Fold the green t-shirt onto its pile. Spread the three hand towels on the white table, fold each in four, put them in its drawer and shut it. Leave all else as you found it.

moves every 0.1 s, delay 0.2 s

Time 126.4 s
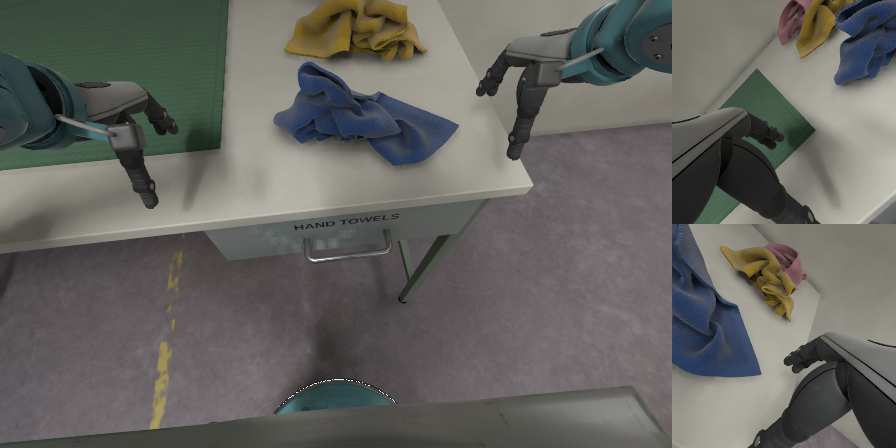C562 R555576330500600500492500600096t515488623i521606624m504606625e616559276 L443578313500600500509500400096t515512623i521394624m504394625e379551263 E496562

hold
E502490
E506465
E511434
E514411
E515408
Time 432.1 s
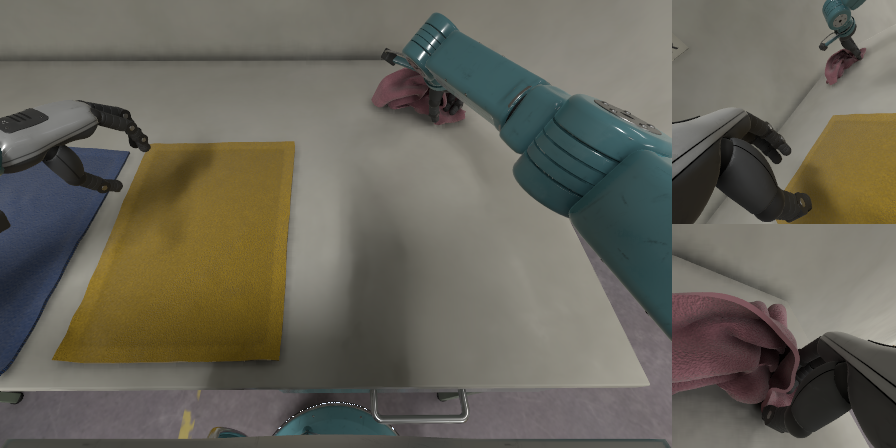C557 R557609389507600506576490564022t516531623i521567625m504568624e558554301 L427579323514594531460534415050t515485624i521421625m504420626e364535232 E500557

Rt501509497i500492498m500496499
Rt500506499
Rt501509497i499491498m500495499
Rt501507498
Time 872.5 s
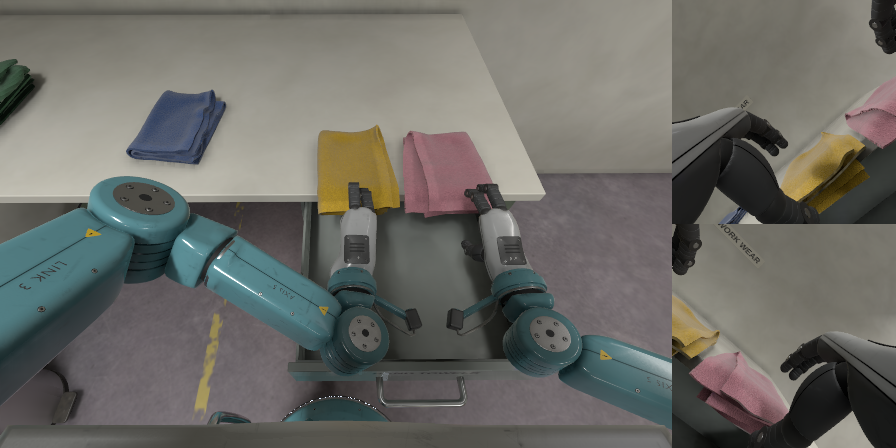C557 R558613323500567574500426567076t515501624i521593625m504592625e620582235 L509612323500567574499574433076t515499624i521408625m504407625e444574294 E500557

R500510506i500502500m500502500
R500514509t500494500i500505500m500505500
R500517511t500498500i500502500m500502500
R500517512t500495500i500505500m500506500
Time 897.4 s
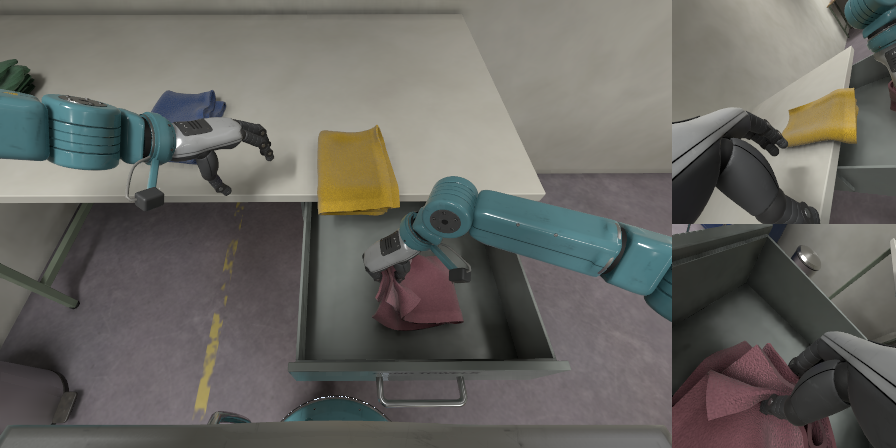C557 R525644309524597500403524500003t520533626i521552626m504551624e599577278 L461598338520596518428527436076t515499624i521408625m504407625e386519278 E500557

R483509500500500495500
R485508500500500496500
R488507500500500496500
R490506500500500496500
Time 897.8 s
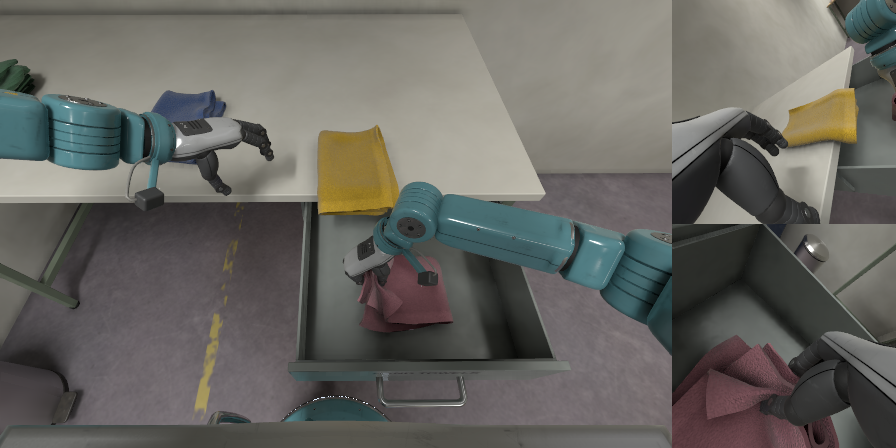C557 R518648309530595500405530500003t520533626i521552626m504550624e590580282 L461598338520596518428527436076t515499624i521408625m504407625e386519278 E500557

R494503500501500497500
hold
hold
hold
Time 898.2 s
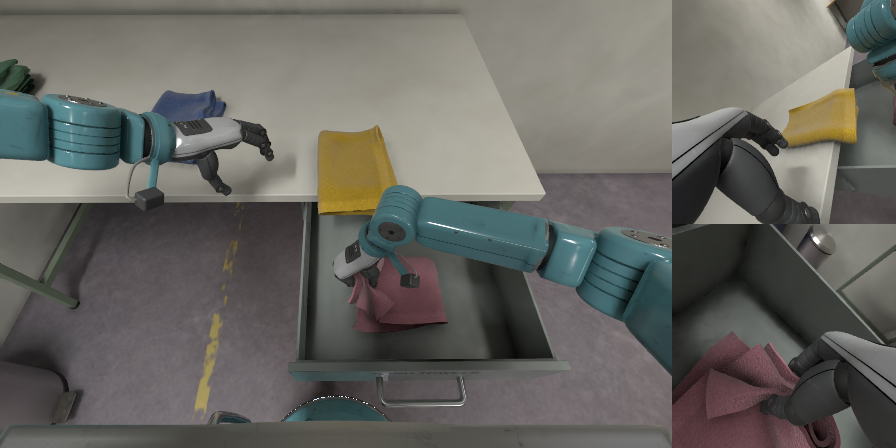C557 R514650309534594500406534500003t520533626i521552626m504550624e584582284 L461598338520596518428527436076t515499624i521408625m504407625e386519278 E500557

L499500500
hold
hold
R499501500499500501500
R498503500499500502500
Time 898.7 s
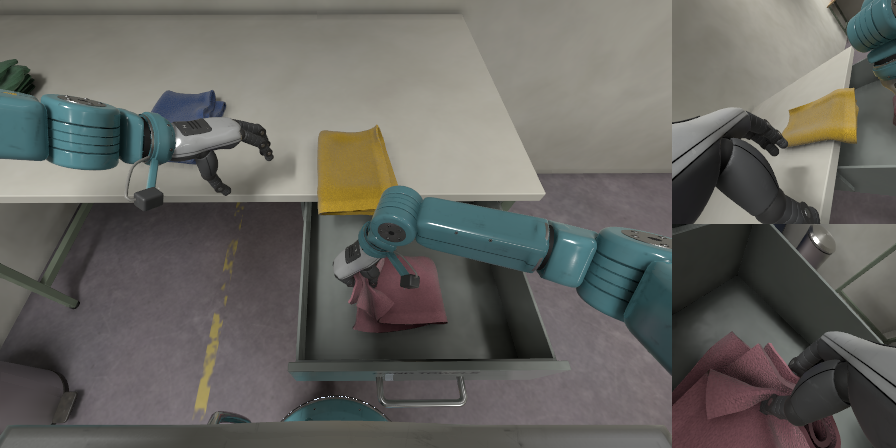C557 R514650309534594500406534500003t520533626i521552626m504551624e584582284 L461598338520596518428527436076t515499624i521408625m504407625e385519278 E500557

R497504500500500503500
R496504500500500503500
R496504500500500503500
R497504500500500503500
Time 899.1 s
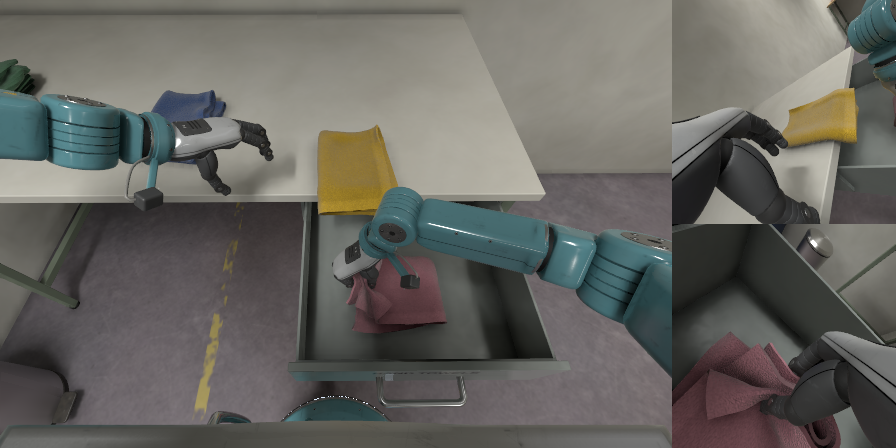C557 R513651309531595500405531500003t520534626i521552626m504551624e585582283 L461598338520596518428527436076t515499624i521408625m504407625e385519278 E500557

R498502500
hold
hold
hold
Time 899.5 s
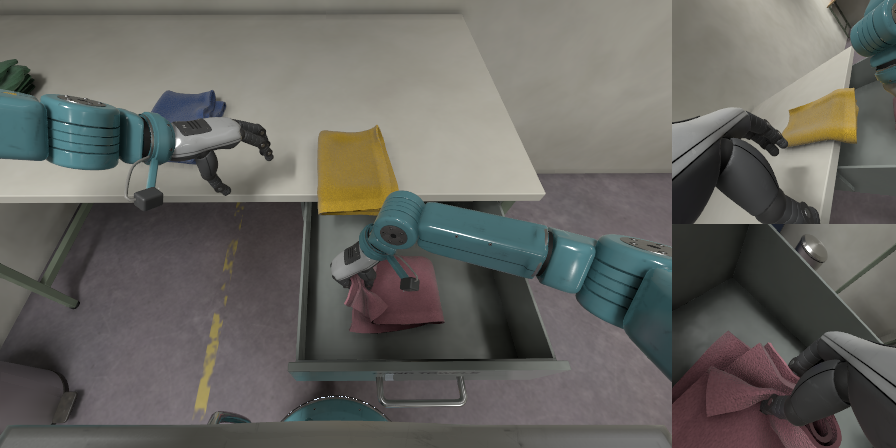C557 R512652309528596500404528500003t520534626i522552626m504551625e585583282 L461598338520596518428527436076t515499624i521408625m504407625e385519278 E500557

R499500500500500503500t499536484i498479490
R499500500500500506500t498527490i498487494m501496497
R499500500500500507500t496509497i500501499m501505500
R498499500500500507500t495504499i501502500m500505501
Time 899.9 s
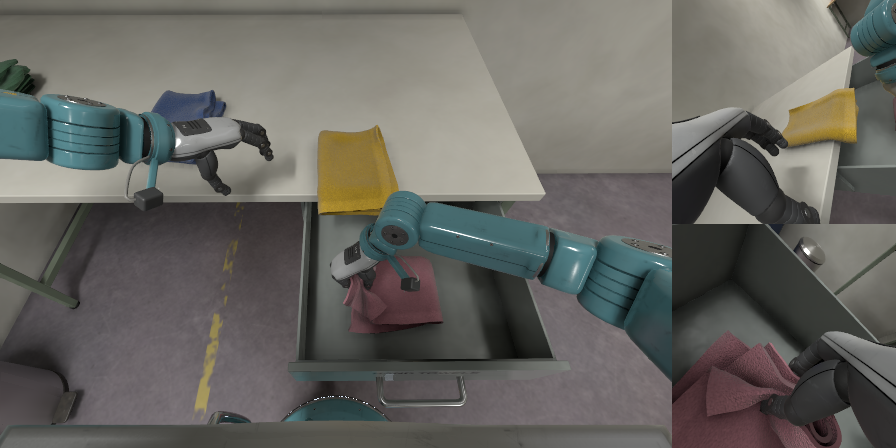C557 R512652309525597500403525500003t520534626i521553626m504551625e585583282 L461598338521596518428527436076t515499624i521408625m504407625e385519278 E500557

R498499500500500507500t495498499i501507499m500509501
R499500500500500507500t494501499i500501499m500504500
R499500500500500507500t495496498i500506498m501508499
R499499500500500507500t496499499i500502499m501504499
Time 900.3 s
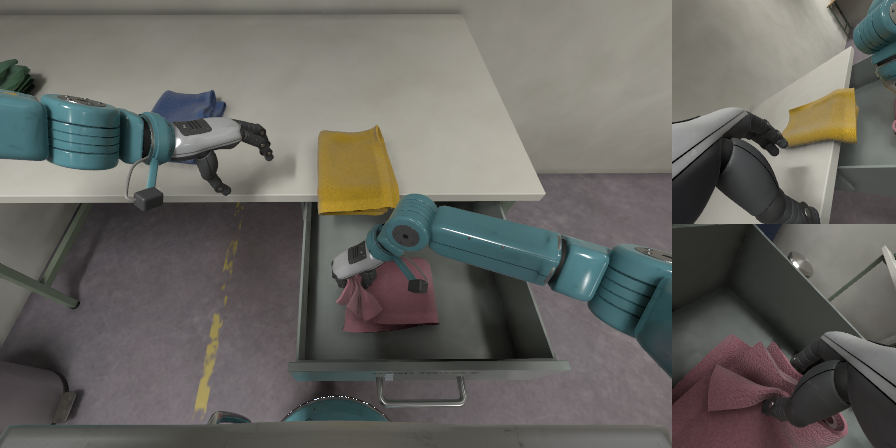C557 R510652309515599500401515500012t517533625i521560626m504560626e588584280 L461598338521596518428527436076t515499624i521408625m504407625e385519278 E500557

R498498500500500507500t498492499i500508499m500509499
R498498500500500507500i500505500m500503500
R498498500500500507500t500489499i500507500m500505500
R499498500500500507500t502495501i500503501m500502501
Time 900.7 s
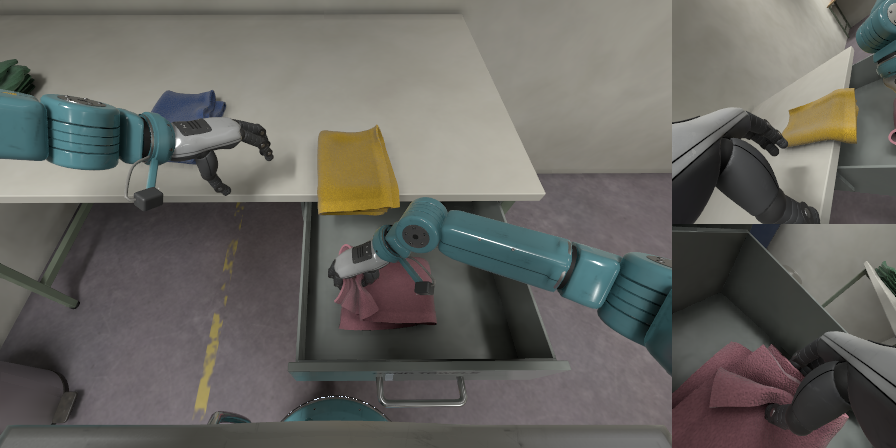C557 R509651309505600500400505500023t513529624i521566625m504568625e591585277 L461598338521596518428527436076t515499624i521408625m504407625e385519278 E500557

R499498500500500507500t502495501i500504501m500505501
R498498500500500507500i500504500m500504500
R498498500500500507500t501496500i500505500m500505500
R499498500500500506500t500499500i500502500m500502500
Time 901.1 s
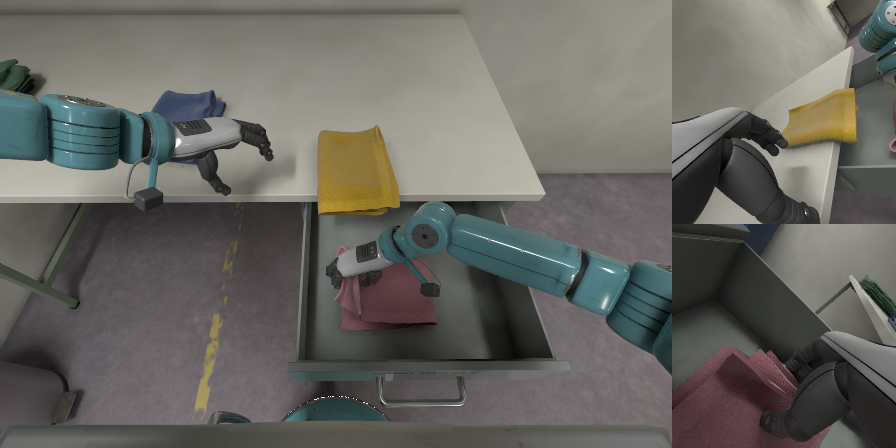C557 R508650309496600500400496500035t514521624i521571625m504571626e593586275 L461598338521596518428527436076t515499624i521408625m504407625e385519278 E500557

R499498500500500506500t500495500i500504500m500504500
R498498500500500506500
R498499500500500504500t500497500m500503500
hold
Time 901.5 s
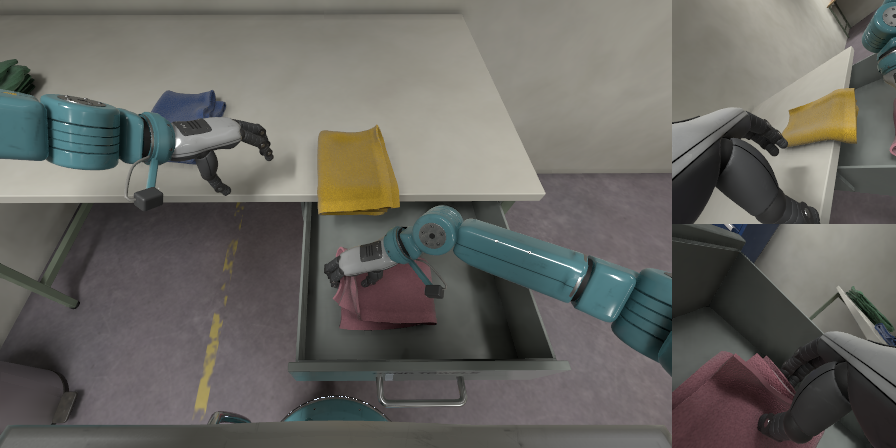C557 R507649309485599500401485500044t515517624i521576625m504576626e594587273 L461598338521596518428527436076t515499624i521408625m504407625e385519278 E500557

R500500500
hold
hold
hold
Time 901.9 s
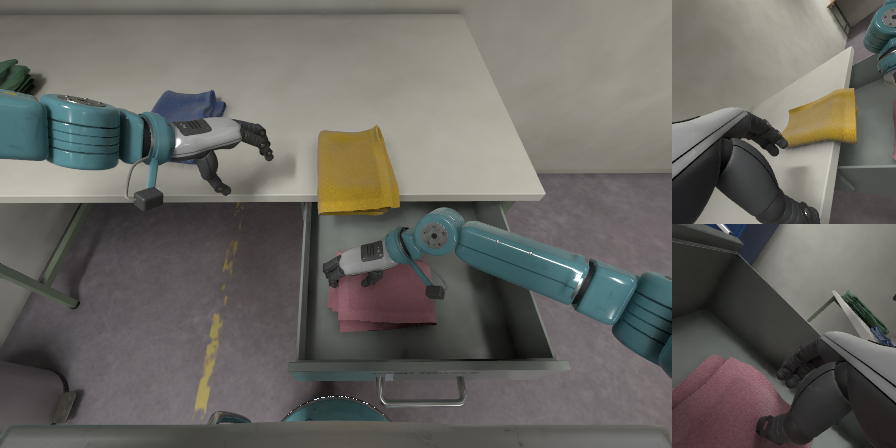C557 R507649309483599500401483500048t515516624i521578625m504578626e595587272 L461598338520596518428527436076t515499624i521408625m504407625e385519278 E500557

hold
R502496499500500499500t500498500i500502500m500502500
R504492497500500498500e507493503
R506490496500500497500t500496500i500504500m500504500
R507491495500500497500t500498500i500502500m500502500
R508493494500500497500t501496500i500504500m500504500
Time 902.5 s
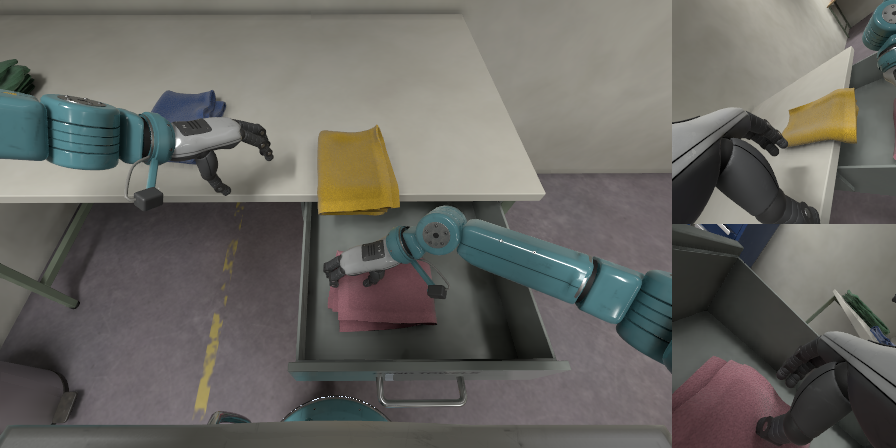C557 R508648309484599500401484500050t515514624i521579625m504580626e596586272 L461598338520596518428527436076t515499624i521408625m504407625e385519278 E500557

R510497492500500497500t501498500i500502500m500502500
R514500488500500496500t500494500i500505500m500505500
R518502484500500495500t500498500i500502500m500502500
R519502483500500495500t500494500i500506500m500506500
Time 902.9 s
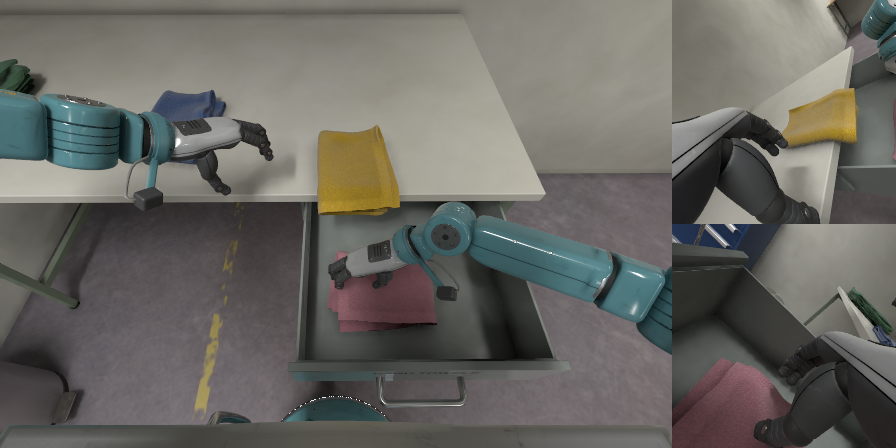C557 R511645306489599500401489500057t515511624i521583625m504583625e600583272 L461598338521596518428527436076t515499624i521408625m504407625e385519278 E500557

R518503485500500495500t500498500i500502500m500502500
R514504489499500496500t500495500i500505500m500505500
R509506492499499497500
R506508495t500497500
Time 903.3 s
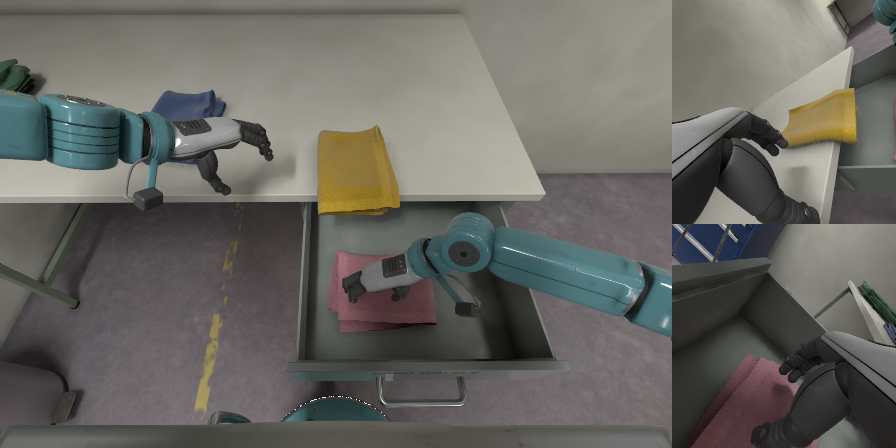C557 R518645300495600501400495501066t515507624i521588625m504588626e606581268 L461598338521596518428527436076t515499624i521408625m504407625e385519278 E500557

R505511497500500499500
R504513498
R503513498500500499500
R502511499
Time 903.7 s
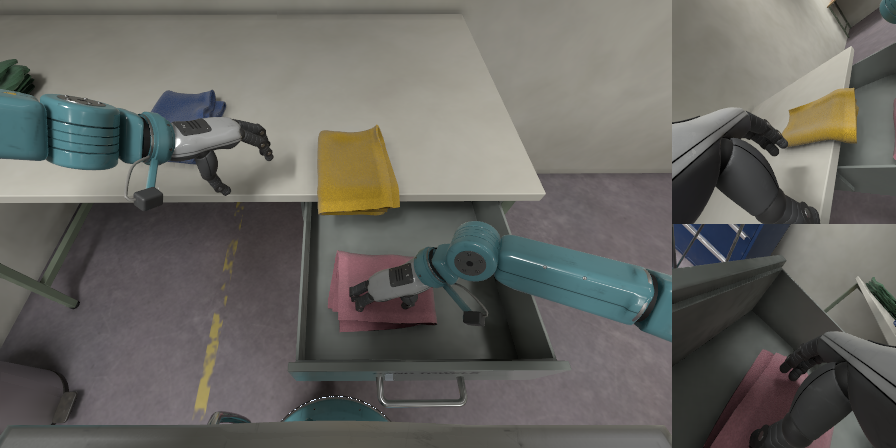C557 R522648297498600500400498500073t515503624i521591625m504591626e607582266 L461598338521596518428527436076t515499624i521408625m504407625e385519278 E500557

R501508499
hold
R500502500
hold
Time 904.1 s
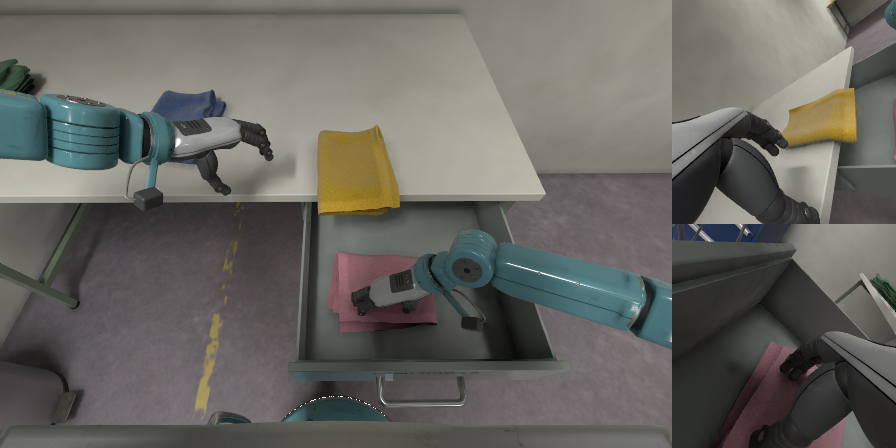C557 R524653296500600500400500500074t515503624i521591625m504591625e606583265 L461598338520596518428527436076t515499624i521408625m504407625e385519278 E500557

hold
R506500501
R512500503t501499500
R517501505
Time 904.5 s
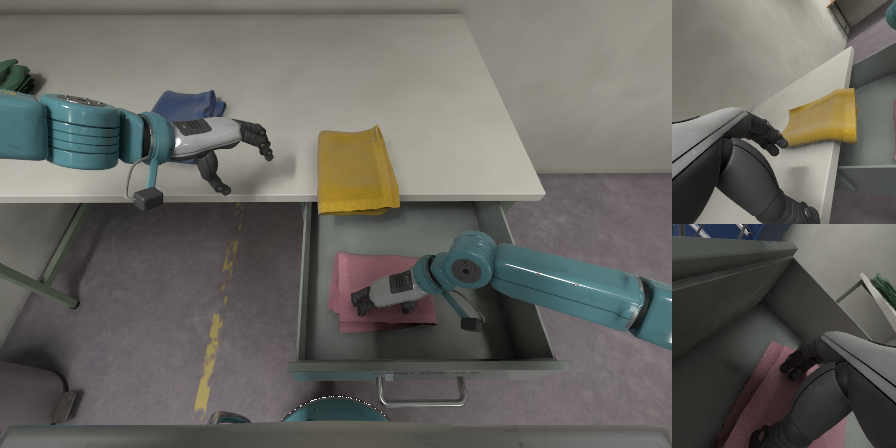C557 R524654296500600500400500500074t515503624i521591625m504591625e606583265 L461598338520596518428527436076t515499624i521408625m504407625e385519278 E500557

R519501507
R520500507
R521500508
R520501508
